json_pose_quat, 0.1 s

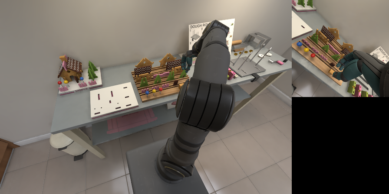R 404 -204 1090, -18 3 -98, 98 -7 -18, 16, tips 13 25 105, 18 54 105, 3 53 105. Base. Head -18 52. Camera 11 135 1472, 59 -19 -79, -31 -95 0
{"arm": {"position": [0.404, -0.204, 1.090], "rotation": [0.071, -0.729, -0.679, 0.056], "gripper": 0.016, "thumb": [0.013, 0.025, 0.105], "index": [0.018, 0.054, 0.105], "middle": [0.003, 0.053, 0.105]}, "base": [0.000, 0.000, 0.000], "head": [-0.314, 0.907]}

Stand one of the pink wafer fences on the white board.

{"arm": {"position": [0.399, -0.194, 1.089], "rotation": [0.087, -0.715, -0.691, 0.062]}}
